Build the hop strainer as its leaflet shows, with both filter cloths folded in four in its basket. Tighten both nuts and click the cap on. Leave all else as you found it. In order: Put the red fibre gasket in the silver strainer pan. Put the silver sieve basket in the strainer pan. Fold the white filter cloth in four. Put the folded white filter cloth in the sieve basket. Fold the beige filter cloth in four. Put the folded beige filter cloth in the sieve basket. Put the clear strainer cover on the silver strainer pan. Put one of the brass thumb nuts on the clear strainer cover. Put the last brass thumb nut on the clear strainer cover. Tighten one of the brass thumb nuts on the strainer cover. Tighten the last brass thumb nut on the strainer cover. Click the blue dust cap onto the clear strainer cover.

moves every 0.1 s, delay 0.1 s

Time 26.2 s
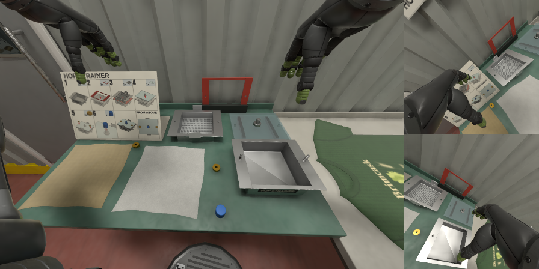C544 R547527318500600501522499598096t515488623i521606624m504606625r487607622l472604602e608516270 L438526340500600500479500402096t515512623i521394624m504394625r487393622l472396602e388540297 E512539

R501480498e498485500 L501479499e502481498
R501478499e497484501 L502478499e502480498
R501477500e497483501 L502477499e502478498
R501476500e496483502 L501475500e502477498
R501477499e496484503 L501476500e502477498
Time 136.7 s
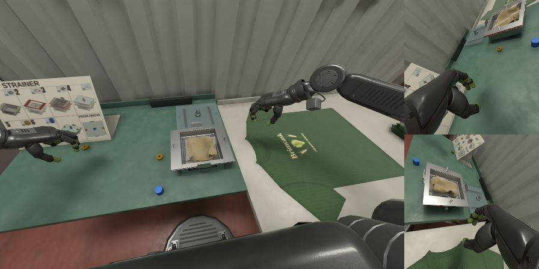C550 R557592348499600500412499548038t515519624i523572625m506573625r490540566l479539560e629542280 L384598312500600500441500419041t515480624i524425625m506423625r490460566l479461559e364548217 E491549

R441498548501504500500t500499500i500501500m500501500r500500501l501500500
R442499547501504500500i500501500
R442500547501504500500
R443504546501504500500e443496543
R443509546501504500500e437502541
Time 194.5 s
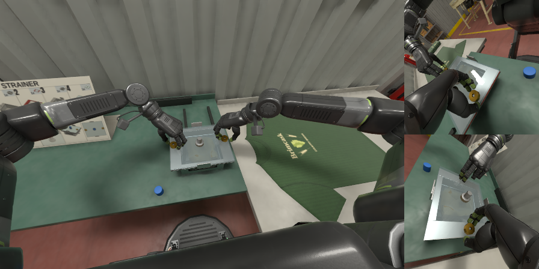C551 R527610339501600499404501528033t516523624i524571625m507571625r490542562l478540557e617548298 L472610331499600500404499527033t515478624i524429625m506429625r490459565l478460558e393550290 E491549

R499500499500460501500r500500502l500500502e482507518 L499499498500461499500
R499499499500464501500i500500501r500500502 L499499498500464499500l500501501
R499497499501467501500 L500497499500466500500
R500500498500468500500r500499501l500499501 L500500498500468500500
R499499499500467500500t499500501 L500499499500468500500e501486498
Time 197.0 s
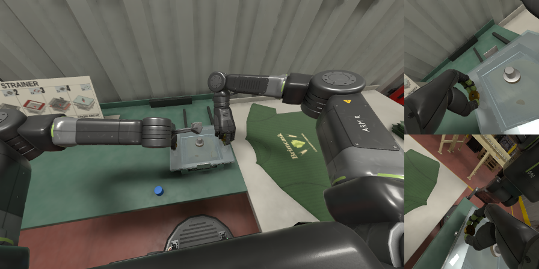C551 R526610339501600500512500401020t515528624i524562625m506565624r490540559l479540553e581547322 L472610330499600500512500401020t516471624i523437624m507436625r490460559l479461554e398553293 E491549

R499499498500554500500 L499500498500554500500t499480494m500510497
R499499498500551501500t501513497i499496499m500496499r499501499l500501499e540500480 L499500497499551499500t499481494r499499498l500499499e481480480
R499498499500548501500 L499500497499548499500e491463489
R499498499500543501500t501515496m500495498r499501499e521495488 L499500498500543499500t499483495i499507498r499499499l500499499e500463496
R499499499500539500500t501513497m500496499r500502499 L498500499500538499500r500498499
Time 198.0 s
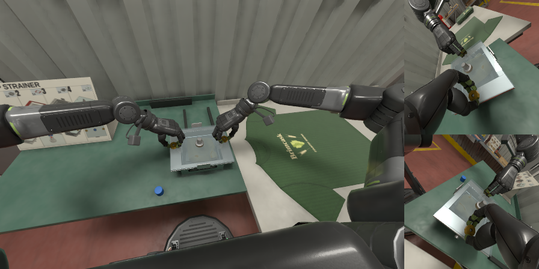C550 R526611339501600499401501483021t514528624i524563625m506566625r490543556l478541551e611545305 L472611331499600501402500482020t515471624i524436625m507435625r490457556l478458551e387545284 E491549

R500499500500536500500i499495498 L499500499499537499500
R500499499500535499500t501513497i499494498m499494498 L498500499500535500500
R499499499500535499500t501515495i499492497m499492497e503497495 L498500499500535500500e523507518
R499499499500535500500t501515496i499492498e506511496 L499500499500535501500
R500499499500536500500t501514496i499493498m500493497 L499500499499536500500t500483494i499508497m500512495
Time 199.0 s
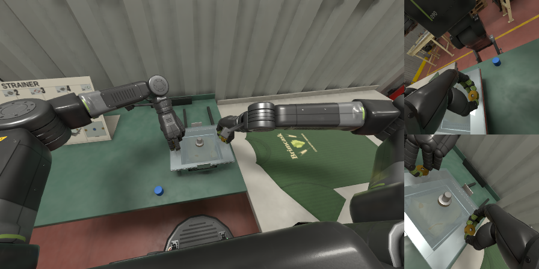C551 R525610339499600499460501592020t515529624i524564625m506566625r490543556l478541551e613549303 L472610330500600500460500591020t514471624i523437624m506435625r490457556l478458551e412552301 E491549

R500499499500536499500t499500500i500501500m500501500 L499499499500535500500t501500500i500499500m499500500e526496510
R500499499500523499500t499499500m500502500 L499499499500522501500t500501500i500499500m500499500
R500499499500512499500t499499500i500502500m500502500 L499500499501512501500t500501500i500498500m500498500
R501499499500497499500t499498500i500502500m500502500 L500500499500497500500t500502500i500497500m501498500
R500499499500482500500t500497500i500504500m500504500 L500499498500482500500t500503500i500497500m500497500
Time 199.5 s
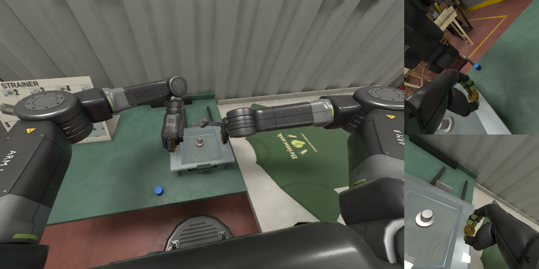C551 R526610339499600500512500599025t515527624i524565625m507568625r490543556l478541551e602551312 L472610331500600500511500599024t515473624i524435625m506433625r490457556l478458551e423550305 E491549

R500499499500466500500t500497500m500502500 L500499499500466500500e479504493
R500499499500454500500m499500500 L500499499501454500500t500502500i500498500m500498500r500501502l500501501
R500498498501449500500i500502500m500499500r500499502l500499502e533492470 L499499499500449500500i500498500r500502506l501502505e462502484
R499498498501452501500t500499500r500498506l500498505 L499499498500452499500t500501500i500498500
R498498499500455501500t500499500r500498504l500499504 L499498499500456499500l500500504
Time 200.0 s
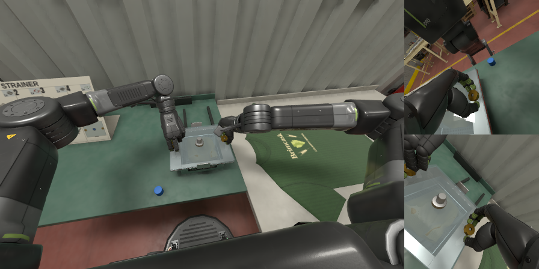C551 R526610339501600499457501590031t515524624i524569625m506570625r490543556l478541551e613549302 L472610331499600500456499590030t515476624i524431625m506430625r490458558l478460552e411552301 E491549

R499499500500458501500m500501501r500498506e508491491 L499499499500458499500i500499501m500499500r500500503l500500502e466498480
R499498501500459501500r500499505l501500502 L499499499500459499500i500499501l500500502
R499498500500461501500r500499505 L500499499501460499500r500500502
R499498499500461501500i499500500r500500502l500500502 L500499498501461499500r500500502l500500502e472491478
R499498499501459501500r500500501l500500502e491504510 L500498499501460500500
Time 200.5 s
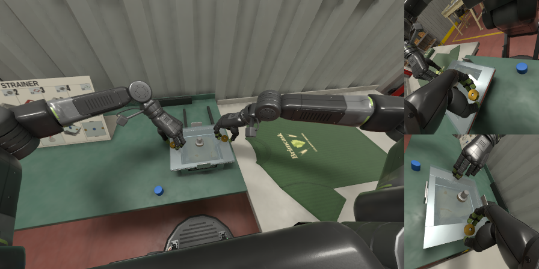C551 R526610339501600499409501541032t515523624i524570625m506571626r490540565l479540557e617545298 L472610331500600500408500540032t515477624i524429626m506429625r490459563l478460557e396551292 E491549

R499498499501458501500 L499498499500459500500
R499499499500460501500 L500499499500461499500r500501501e486477485
R500500499500465500500l500500501 L499500498500465499500l501501501
R500499499500468500500e481505517 L500499499500468500500r500501501
R499498498500468500500 L500498498500468500500
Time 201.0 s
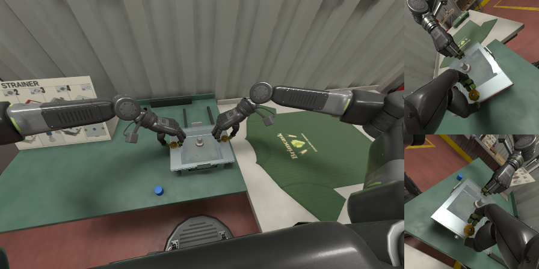C551 R526610339500600500403500476033t515523624i523571625m506571626r490540566l478540559e611549305 L472610331500600500403500476032t515477624i524429626m506429625r490459566l478461559e387541284 E491549

R499499499500468500500l501499501 L501499498500468500500e501488498
R500500499500468500500 L501499498500468500500e494509497
R500500499500468500500e486502509 L500499499500468500500e494529499
R499499499500467500500 L499499500501466500500e495537501
R499499499500459499500e466499519 L499499500501458500500e503546507
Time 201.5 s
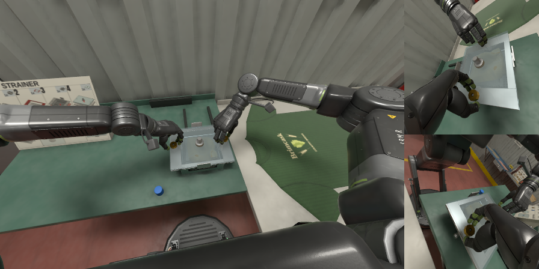C551 R526610339500600500429500430033t515523624i523571625m506571626r490540566l479539560e601551313 L472610330499600500429499430032t515477624i524429626m506429625r490460566l479461560e386539282 E491549

R499498499501449499500t500501500i500499500m500498500 L500498500501449500500i500502500m500501500
R499499499501444500500t500507500i500493500m500493500e456496520 L501498500501443500500t500494501i500508500m500507500
R500500499500444500500t500512500i500488500m500488500 L501499500501443501500t500489501i500512500m500512500
R501500499500450499500t501506499i500497499m500497499l500500499e466494512 L501499499500450501500t500489500i500507500m500511500
R500499498500461499500t501518494i499494497m499495496r500500498l500500498e474489508 L501499499500461501500t502492497i499505498m500502498r500500499l500500499
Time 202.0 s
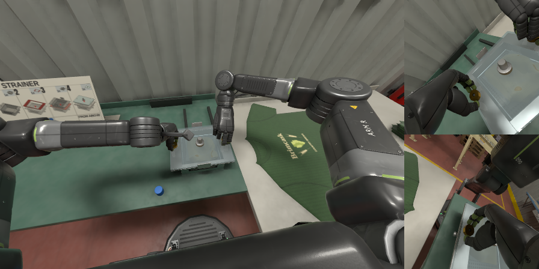C551 R526610339499600500504500400024t515526625i524565626m506565626r490540566l479539560e583550321 L472610330500600500504500400024t514474625i524434626m506434626r490460566l479461560e395554291 E491549

R500499498501476499500t503531487i498489495m499489493r500500497l500500497e485487504 L500500498500476501500t505477491i498511495m500507495r500500497l500500498
Rt503535484i498486494m499486493l501500497 L500500498500488501500t507467485i497516493m499512492l501500497
R500499497500497500500t502535485i498483495m500484494r500500497 Lt507465485i497518493m499514493r500500497
Rr500500497l501501497 Lr500500497l501499497
Ri498484495 Lt506464485i496520493m500515494r500500497
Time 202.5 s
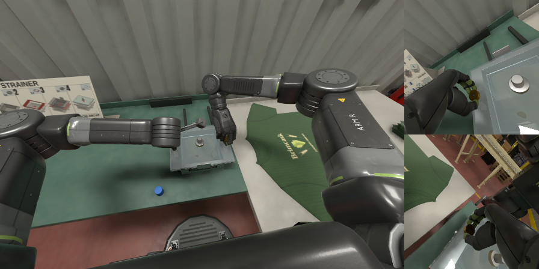C551 R526610338500600500540500408020t517529624i523564624m506564624r490540563l479539557e576546323 L472610330500600500541500409020t514471624i525436625m506437624r490460563l479461557e405556297 E491549

R499499498500503500500t501536484r500500497l500500498 L499498500500502500500t507464484r500500497l500500498
R499499498500509500500r500501497l500500498 L499498500500508500500r500500497l500500498
R500499498501516500500 L499498500500516500500
R500499498501524500500e512501497 L499499500500524500500i497521492r500499497l500499498
R499499498500530500500r499501498l500501499 L500499500500530500500
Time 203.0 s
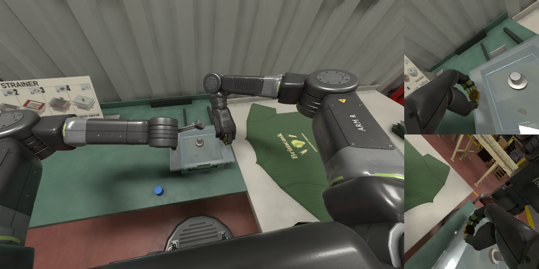C551 R526610339500600500532500405020t516529624i524563625m507564625r490541558l479540553e578547323 L472610330499600500532500405019t515471624i524436626m505437624r490460559l479461554e402556295 E491549

R499499498500535500500 L500499500500534500500
R499499498500537500500e523501492 L500499500500536500500r499499499l500499499
R500499498500538500500r500501499l500501499 L500499499500537500500
R500499498500538500500 L500498499500537500500
R500499498500537501500 L500498499500537499500r500498499l500499499e481490482
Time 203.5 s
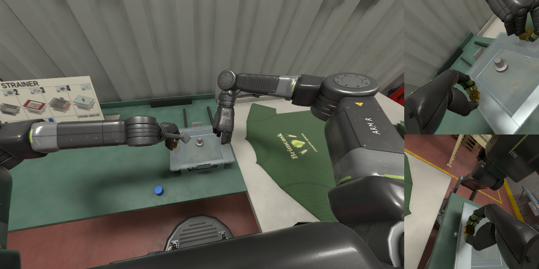C551 R526610339501600500478500403020t515529624i524563625m507564625r490542557l478541552e587547320 L472610331499600500478500402019t515471624i526437625m506438624r490459557l478459552e390554287 E491549

R499499498500537501500e530499484 L500499499500537499500
R500499499500537500500 L500499499500537499500
R500498499500537500500 L500499499500537500500
R500499499500536500500t506536484r500501500e526495482 L499498499500536499500
R500498499500536501500 L499498499500537500500
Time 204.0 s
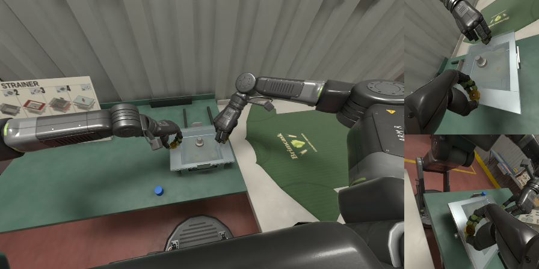C551 R526610338501600500425500433020t513529624i524563625m507565625r490542556l478542551e601548312 L472610331499600500426499433019t515471624i526437625m506437625r490457556l478458551e384549281 E491549

R500498499500536500500 L499499499501536500500
R500499499501536500500 L500499499501536500500
R500498499501536500500 L499498499500537500500
R500498499500536500500e516489485 L499498499500537500500
R500498499500536500500 L499499499500537500500t504468486i495520492m500513494
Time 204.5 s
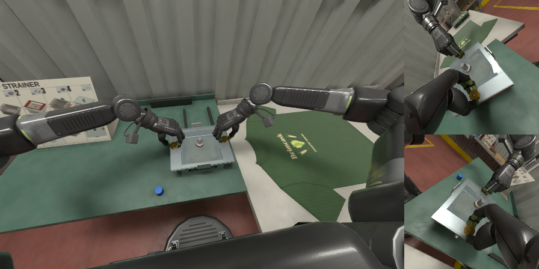C550 R526611339500600500401500488020t514529624i524563625m507565625r490543556l478542551e612545303 L472611331500600501401500488019t515471624i526436626m506437625r490457556l478458551e387553284 E491549

R500498499500536500500t506535484m498483492 L499499499500537500500t505467486i494521492
R500499498500536500500 L499498499500536500500t504470488i495519493m500511495
R500499498500536499500e505498495 L499498499500536501500t504472489i496519493
R500499498500536499500 L499498499500536501500t504469487i497521492m500513494e528501520
R500499498500536499500 L499498499501536501500t504465484i496523491m500515493
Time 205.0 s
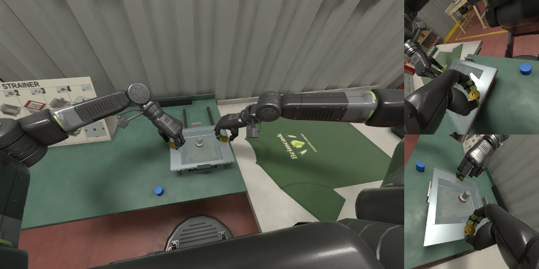C550 R526611338500600500412500547019t515530624i524564625m505565625r490543556l478542551e616540298 L472611331501600500412501547019t516471624i525435626m506437625r490457556l478458551e397558292 E491549

R500498499500536500500 L499498499501535500500
R500498499500532500500t503523491i498489496m500488495 L498498499500532500500t502476492i496515495m500510496e526496515
R500498499500526499500t500506499i499497499m500497499 L498498499500526500500t501494499i499503499m499502499
R500498499500520499500t499499500i500501500m500501500 L498498499500519501500t501501500i500499500m499500500
R500498499500512499500t499498500m500501500 L498499499501510501500t501501500i500499500m500499500
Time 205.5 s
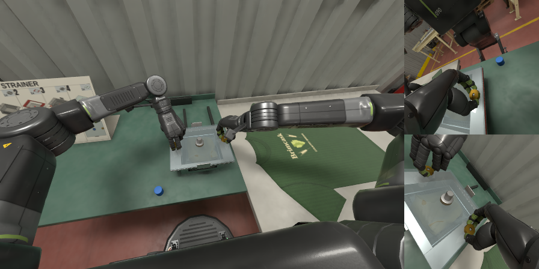C551 R526610338499600500449499586020t516530624i524565625m505566625r490543556l478542551e614543301 L472610331501600500450501586020t515471624i525435626m506436625r490457556l478458551e410557300 E491549

R500499499i500501500m500501500 L498499499501505501500t500502500i500499500m500498500
R500499498500502499500t500498500i500502500m500502500 Lt500502500i500498500m501498500
R500499499500498499500t500494500i500505500m500505500r500499502l500499501 L498499499500498500500t499506499i499495499m501494499r500501502l500501501
R499499499500488499500i499505499m501505499r500498504l500499504 L499500499500487500500t499505500i499496499m501494499r500503503l501503503
R499499500500477500500t500496500i499504500m501503500r500499503l500499503 L499500499500476500500t499503500m500494499r500501505l500501504
